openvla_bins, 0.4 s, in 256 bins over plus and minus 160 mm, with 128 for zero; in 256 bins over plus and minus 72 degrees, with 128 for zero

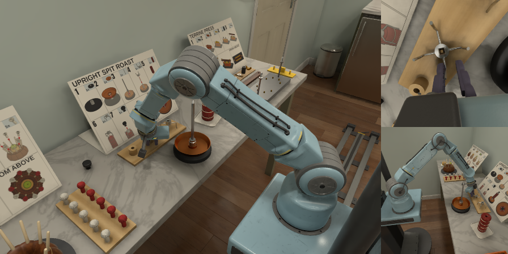R -160 61 1072, -5 53 85, 99 -6 9, 20. Base. Camera 722, 1 -80 -60

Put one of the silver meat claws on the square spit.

128 128 128 128 128 128 0 128 128 128
